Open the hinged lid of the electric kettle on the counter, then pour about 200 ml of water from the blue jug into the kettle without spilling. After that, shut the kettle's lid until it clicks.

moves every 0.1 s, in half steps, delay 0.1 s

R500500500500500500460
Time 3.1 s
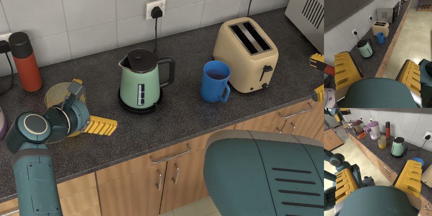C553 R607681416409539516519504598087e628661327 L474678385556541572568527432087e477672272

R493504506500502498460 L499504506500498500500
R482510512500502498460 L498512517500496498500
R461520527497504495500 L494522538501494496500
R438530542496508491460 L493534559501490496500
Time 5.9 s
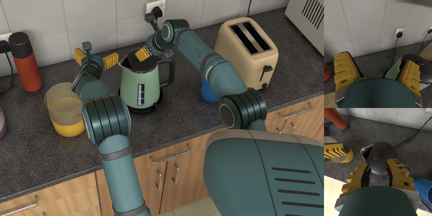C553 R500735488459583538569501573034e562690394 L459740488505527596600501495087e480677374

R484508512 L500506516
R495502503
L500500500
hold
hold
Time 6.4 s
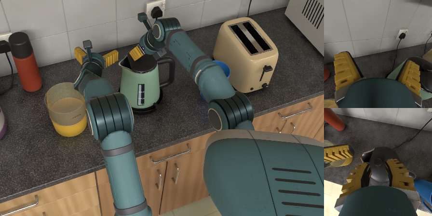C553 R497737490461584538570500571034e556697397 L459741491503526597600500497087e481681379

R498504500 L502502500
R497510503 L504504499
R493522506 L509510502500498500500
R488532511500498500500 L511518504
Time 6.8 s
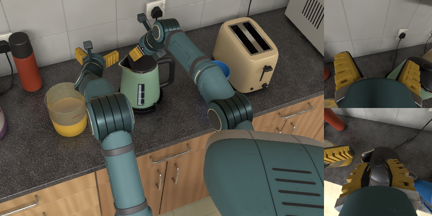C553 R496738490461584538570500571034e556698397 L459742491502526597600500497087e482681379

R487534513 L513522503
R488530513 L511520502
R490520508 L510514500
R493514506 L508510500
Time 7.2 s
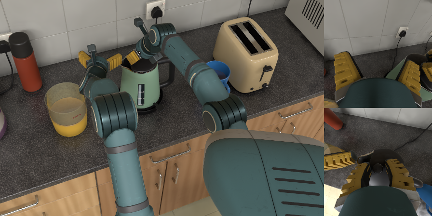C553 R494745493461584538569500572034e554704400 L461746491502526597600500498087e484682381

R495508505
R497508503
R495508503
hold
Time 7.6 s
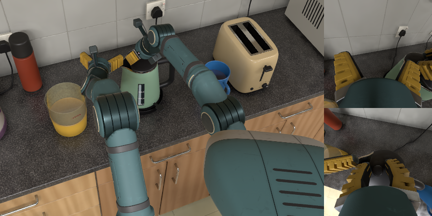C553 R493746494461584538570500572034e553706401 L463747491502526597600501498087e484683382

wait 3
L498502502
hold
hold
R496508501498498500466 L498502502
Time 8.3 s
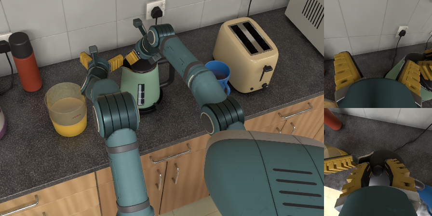C553 R493746494461584538570499572034e553707401 L463747491502526597600500498087e484683382

R496504501 L505506503
L511512506
R496502501 L511514504
R496504501500500502500 L504516501
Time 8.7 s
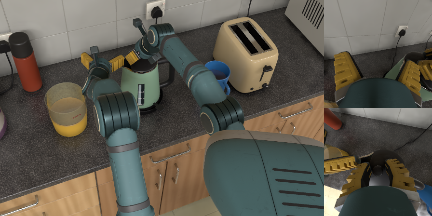C553 R493746494462584538570500572033e553707401 L464748492502526597600500498087e485683383

L498516500
R497506503 L498518500
R497504503 L500518500
R497502503 L498518500498500502500
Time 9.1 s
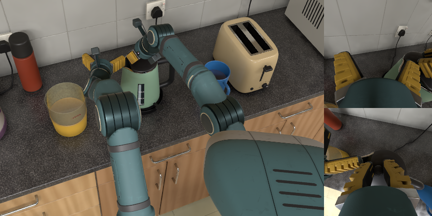C553 R493746493462584539570499572019e552706401 L464749492502525597600499498087e485684383

R499498504
R501494504
R503490503
R503486505498500502500 L500516500
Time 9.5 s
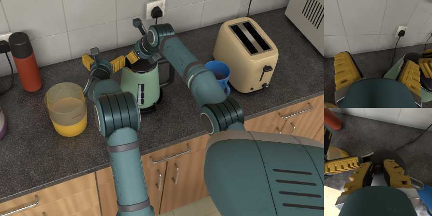C553 R493746493461584538569499572019e553707401 L464749492502525597600497498087e485684383

R505480505497500507500
R507476505498500511500
R510472506496502519500
R511466506494502528500
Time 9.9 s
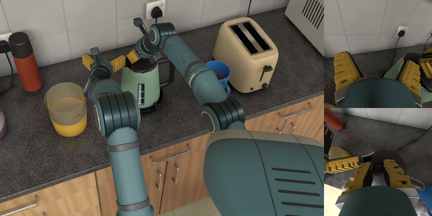C553 R493745494459584536569502573019e554707402 L464750493502525597600497498087e485684383

R513462505491504535500
R515466505490504537500 L499514496
R511482504488502538500 L496502499
R511482504488500538500 L491484496
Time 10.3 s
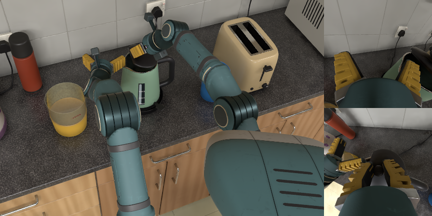C553 R496740495442574533567521571019e562703404 L464749492502525597600497499087e485684383

R513484503487500536500 L480456482
R517484502488500538500 L469434464
R519486502488500538500 L460440441
R519488504488500538500 L455452426
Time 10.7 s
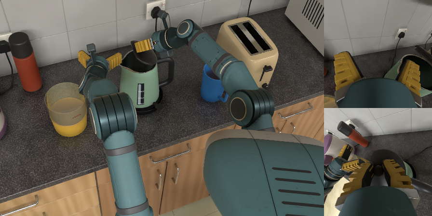C553 R499736496423558528558544569019e573702407 L461742488502526597600500498087e482679377

R519488504488500538500 L453458418
R519490504487500536500 L451460419
R521492503487498536500 L451460419
R522492505488498538500 L451460417
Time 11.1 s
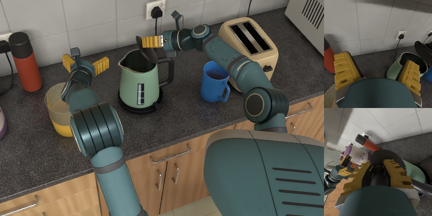C553 R504733497410537524543563564019e584705410 L451732471501526597600500498087e475670361

R524494505488500538500 L451460417
R524494505488500538500 L451462419
R521496503490500537500 L455464426
R519498504489498535500 L463470436
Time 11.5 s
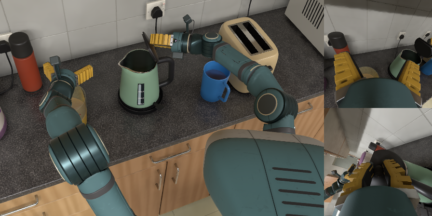C553 R509732499403513522524577559020e593711414 L441723453501526597600500498087e470664342

R517498504490498531500 L476478456
R513498503491500525500 L484486475
R508498500494500518500 L491494488
R506498499497498513500
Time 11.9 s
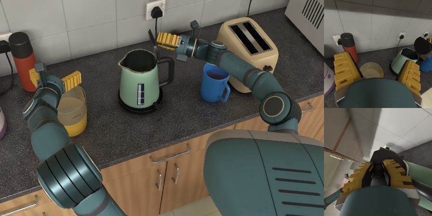C553 R513732500403493521506584554020e599718416 L435718443502526597600500498087e468663331

R502498498497498507500
hold
hold
hold
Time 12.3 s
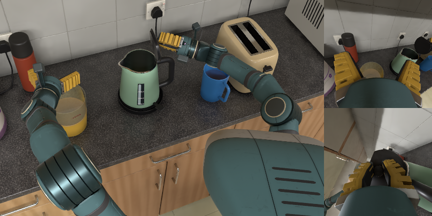C553 R514732500403488521501585553020e600720416 L435718443502526597600500498087e468663331

hold
hold
L502498498
hold
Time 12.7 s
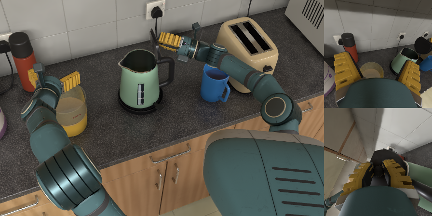C553 R514732500403488521501585553020e600720416 L435718443502526597600500498087e468663331

hold
hold
R498498498498500500513
hold
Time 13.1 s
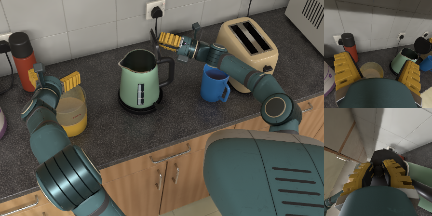C553 R514732500403488521501585553020e600720416 L435718443502526597600500498087e468663331

hold
hold
hold
hold
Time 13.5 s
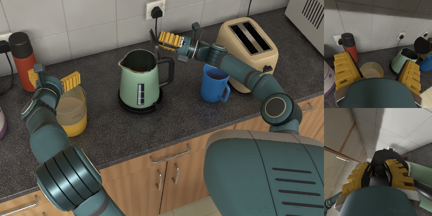C553 R514731500403488522501585552032e600720416 L435718442502526597600500498087e468663331

R506502499
R516502497
R531504493
R547506490
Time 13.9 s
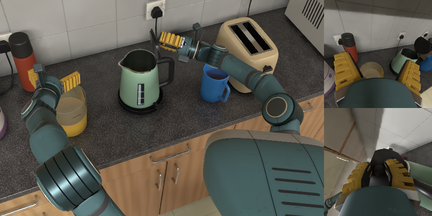C553 R515732500403488522501585552032e601720416 L435718442502526597600500498087e468663331

R551508489503496495500
R541512491509494486500
R531514493513492477500
R531516491514488472500
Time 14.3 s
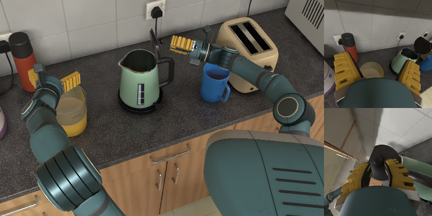C553 R525734497402492519504584555032e608717414 L435718442502526597600500498087e468663331

R535518490516488470500
R535520492515488468500
R535518492517488467500
R533518493518488469500
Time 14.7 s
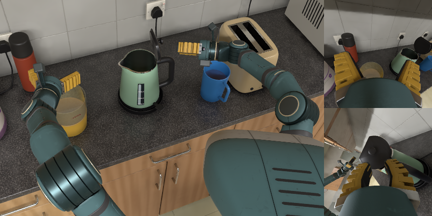C553 R532738496401512511516574565032e608713413 L435718442502526597600500498087e468663331

R535518492516488470500
R537518490516488470500
R537518490517488467500
R535518490517488467500
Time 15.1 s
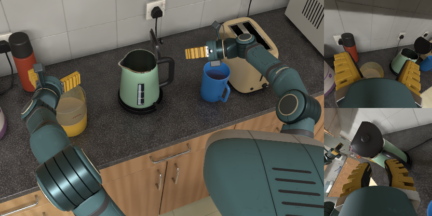C553 R540742494406533506525561575032e608709411 L435718442502526597600500498087e468663331

R535518492515488468500
R535520492516488470500
R535518492516488470500
R535518490516490470500
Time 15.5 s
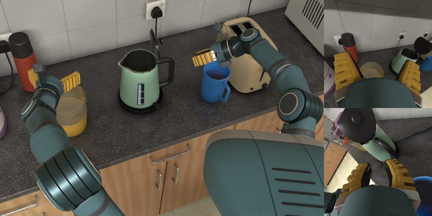C553 R548746492415553503531544585032e607705409 L435718442502526597600500498087e468663331

R535518490517488467500
R537518492517488467500
R537518492517488467500
R535518492516488470500
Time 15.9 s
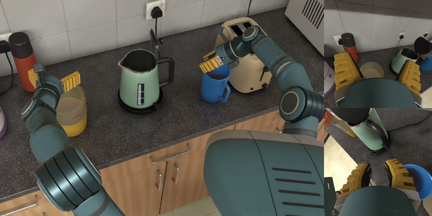C553 R556750490430571505531525592032e606699406 L435718442502526597600500498087e468663331

R533518493516488470500
R535520492517488467500
R535520492517490467500
R531520493515490468500
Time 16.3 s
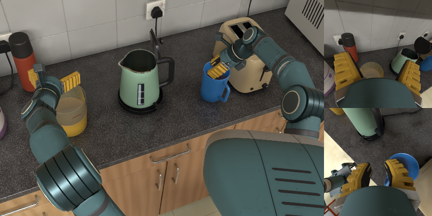C553 R563754489447584509526506596032e605694403 L435718442502526597600500498087e468663331

R529522494515488468500
R526522496518488469500
R518524498516490472500
R509526502514490472500
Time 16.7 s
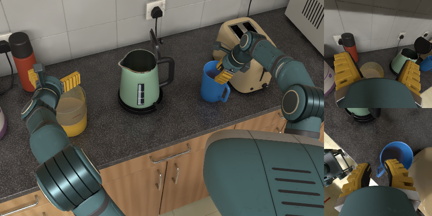C553 R570758487466593517517489598032e603689400 L435718442502526597600500498087e468663331

R499524504512492479500
R497518505507496486500
R500508502505498493500
hold
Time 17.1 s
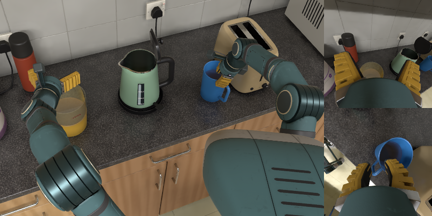C553 R570763488479595523510479597032e598688399 L435718442502526597600500498087e468663331

R500500500
hold
hold
R498506502500500500486
R497512503
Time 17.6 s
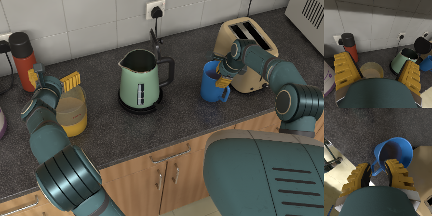C553 R571764488481595524508477597032e598688399 L435718442502526597600500498087e468663331

R495522505
R495530507
R495530507
R495524507
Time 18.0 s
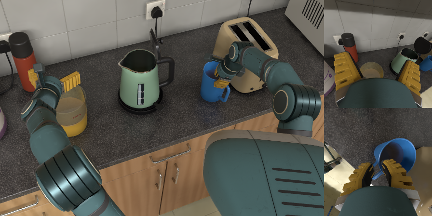C553 R570768489481595524508477597020e597690401 L435718442502526597600500498087e468663331

R495518505
R497514503
R498510502
R500506502
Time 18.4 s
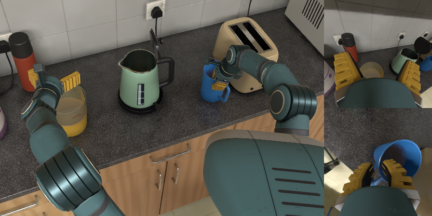C553 R569772490481595524508477597020e596692403 L435718442502526597600500498087e468663331

hold
R500502500
hold
R500500500
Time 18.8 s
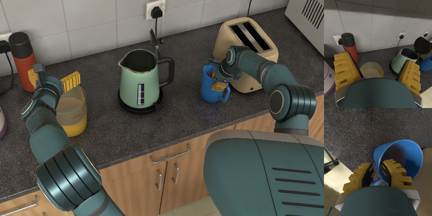C553 R569773491481595524508477597020e596693403 L435718442502526597600500498087e468663331

R500498500500500500481
hold
hold
hold
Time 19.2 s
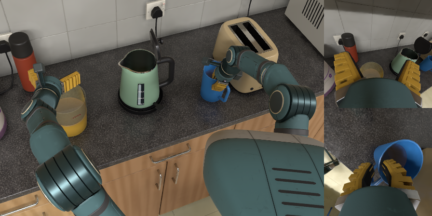C553 R569773490481595524508477597015e596693403 L435718442502526597600500498087e468663331

hold
hold
R498502498498502500500
R496502499498510500500
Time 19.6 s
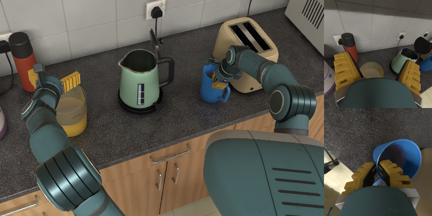C553 R569773491481595524508477597003e596693403 L435718442502526597600500498087e468663331

R492504502500518500500
R486504503500526500500
R484502503500532500500
R485502505502534498500
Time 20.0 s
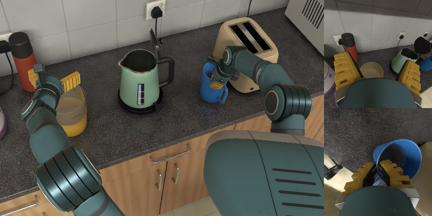C553 R567773491484595526523478595002e593692403 L435718442502526597600500498087e468663331

R485502507502536498500
R485502507500536498500
R486502509500536500500
R488502511500536500500
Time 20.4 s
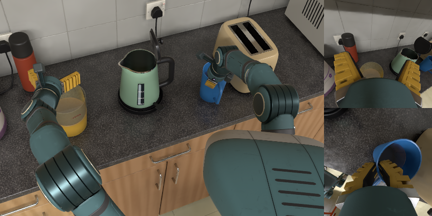C553 R564773492492595529547478586003e585692402 L435718442502526597600500498087e468663331

R488504511500534500500e470510503
R488502511500534500500e470512503
R490502510500534500500e468514503
R492502510502530500500e472514502
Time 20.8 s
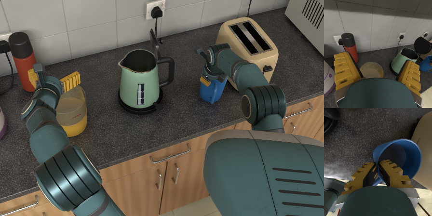C553 R561773494500595530567478571002e577694403 L435718442502526597600500498087e468662331

R493504508502522500500
R495502505500512500500
R498502502500504500500
hold
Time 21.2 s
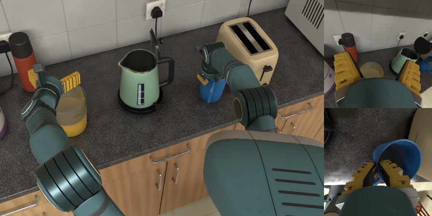C553 R560773495504595530576478561002e573696403 L435718442502526597600500498087e468663331

hold
R500502500500500500512
hold
hold
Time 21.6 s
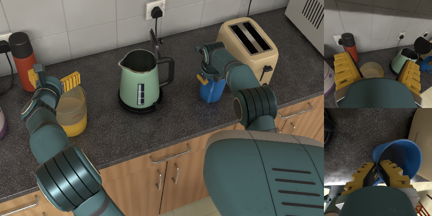C553 R560773495504595530576478561004e573696403 L435718442502526597600500498087e468663331

R500502502
R500494498
R499484494
R498468490
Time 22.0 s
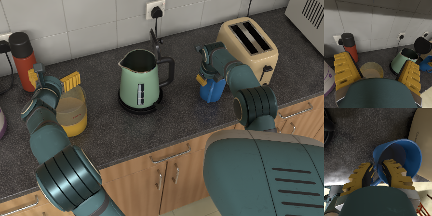C553 R560772495504595530576478561020e573696403 L435718442502526597600500498087e468663331

R499454486
R507454484503498505500
R518472482507492513500
R531488481509488523500
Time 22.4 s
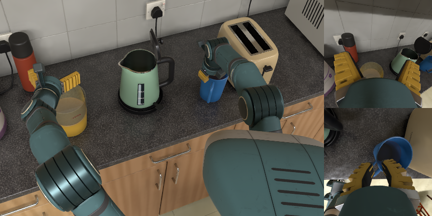C553 R561764492501595532576479561020e574690399 L435718442502526597600500498087e468663331

R538492479512486528500
R540490479513484530500
R540488477513484530500
R540488477515484530500
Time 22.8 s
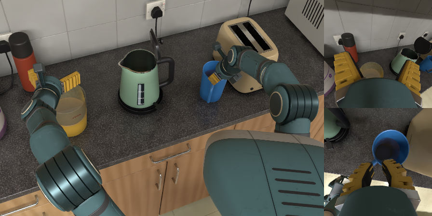C553 R569762487478590539572488568020e591682394 L435718442502526597600500498087e468663331

R540488477515484530500
R542488476513484530500
R542490478513484530500
R542490478515484530500
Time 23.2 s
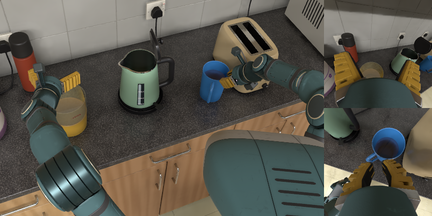C553 R577759482455578544566495575020e613680389 L435718442502526597600500498087e468663331

R540488477515484530500
R540490477513482532500
R538492479513482532500
R535496482515484530500
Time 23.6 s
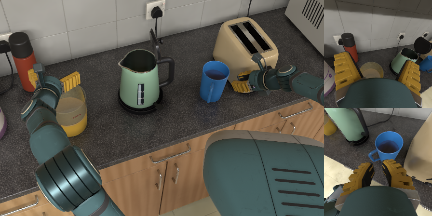C553 R586757477434561544557501582020e634686384 L435718442502526597600500498087e468663331

R529500481515484530500e569550489
R519508484515484530500
R512516489515484530500
R497532495513484532500
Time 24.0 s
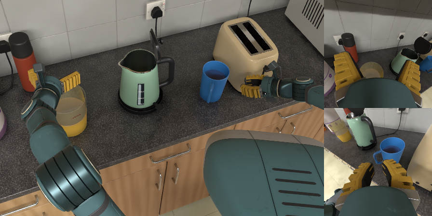C553 R591757474418540541546503589020e648696382 L435718442502526597600500498087e468663331

R476548501513484530500
R457564509514484528500
R444574514514486526500
R438576516511486524500
